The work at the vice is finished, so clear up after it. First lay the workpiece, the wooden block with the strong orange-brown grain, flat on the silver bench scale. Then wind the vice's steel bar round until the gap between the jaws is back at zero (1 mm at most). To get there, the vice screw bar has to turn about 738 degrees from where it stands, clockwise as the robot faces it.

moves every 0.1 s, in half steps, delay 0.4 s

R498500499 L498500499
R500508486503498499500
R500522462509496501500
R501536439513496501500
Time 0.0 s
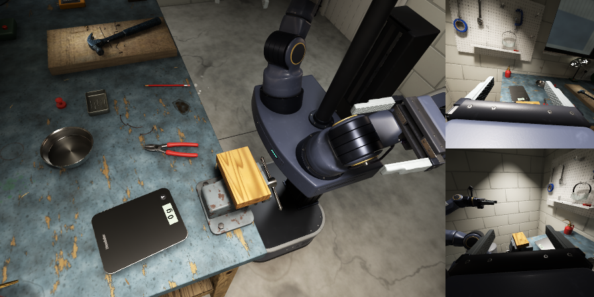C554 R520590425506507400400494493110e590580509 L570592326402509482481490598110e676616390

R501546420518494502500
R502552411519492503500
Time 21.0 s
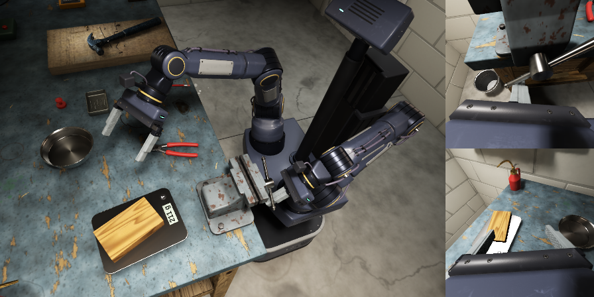C554 R451647353453564438420500560110e542636425 L551695341428564474479515597000e657659402

L476418546e484492514
L468434562e490498512
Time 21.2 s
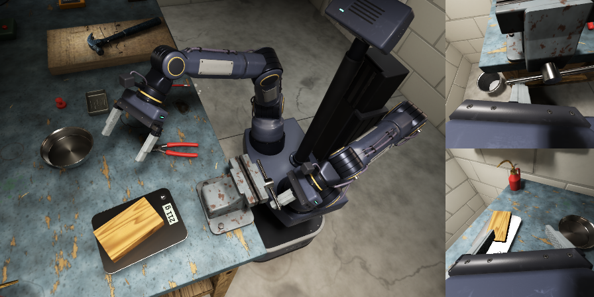C554 R451647353453564438420500560110e542636425 L553689338428565474479515597000e657658402

L462464578e497504508
L461490584e504506505
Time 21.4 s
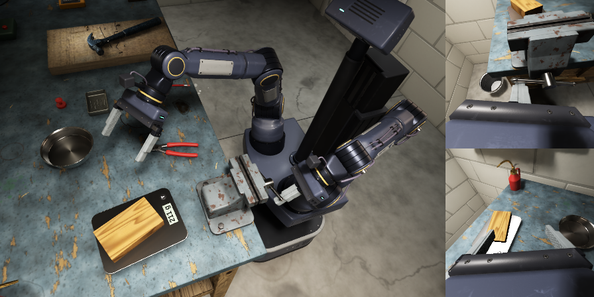C554 R451647353453564438420500560110e542636425 L553680339429565474479516597000e655656401

L467516578e504510509
L471530569e506510506
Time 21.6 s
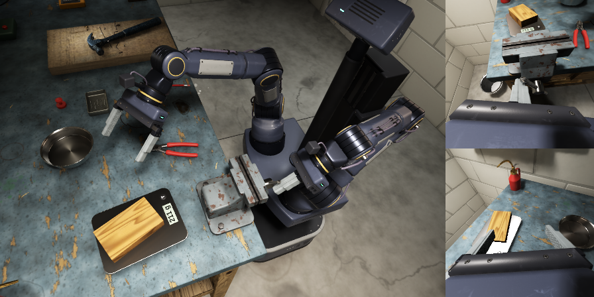C554 R451647353453564438420500560110e542636425 L549671345429565473478516596000e653655404

L480538551e509510501
R502498501 L486538536e511506493
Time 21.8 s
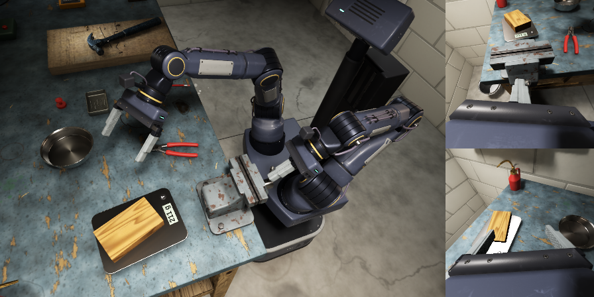C554 R451647353453564439420500560110e542636425 L546670352429565473478516596000e653656404

L494532525e509504494
L498522515e507504497
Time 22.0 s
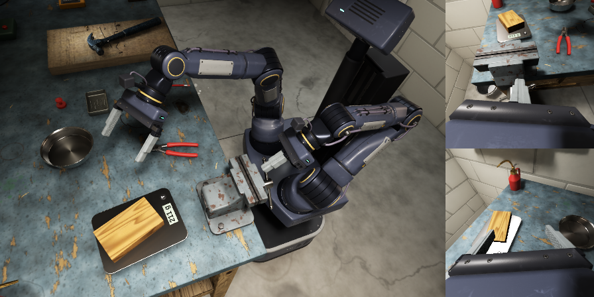C554 R451647353453564439420500560110e542635425 L542672359429564472478517596000e653656405

L500512507e504502498
Le502500497
